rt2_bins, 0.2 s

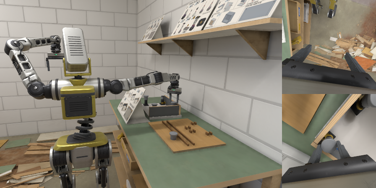R 249 -746 968, 0 0 -100, 64 77 0, 48. L 373 154 1246, 0 0 -100, 0 100 0, 110. Base. Camera -1105 -47 1371, 93 -28 -22, -29 -96 1

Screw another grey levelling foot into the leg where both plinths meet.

0 128 128 128 127 128 129 108 128 128 128 128 128 128 0 128 128 128
